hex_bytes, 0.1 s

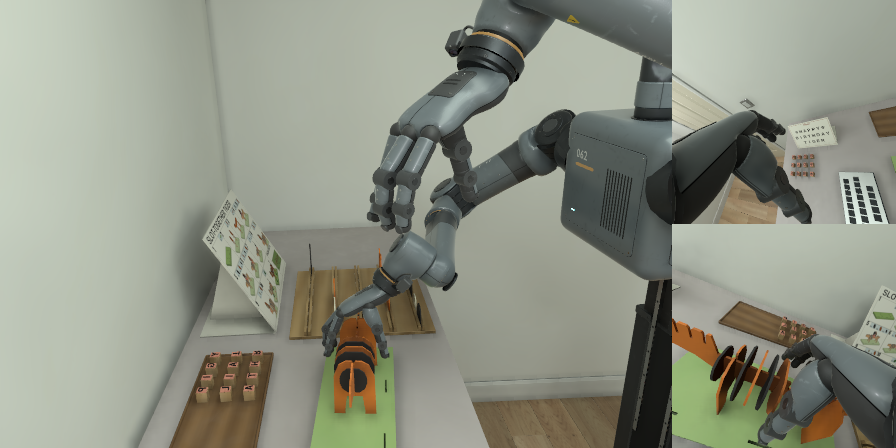R 14 589 891, -3 97 -23, -98 1 21, 95, tips 16 -9 123, 29 102 125, 6 102 125, -17 100 121. L 89 168 524, 0 100 0, 86 0 52, 96, tips 17 13 122, 29 -106 123, 6 -107 125, -18 -107 121. Base. Camera 701, -2 34 94, 100 4 0

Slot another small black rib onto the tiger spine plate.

800800800800800800004800800800800800800800800800800800800800800800800800800000800800800800800800800800800800800800800800800
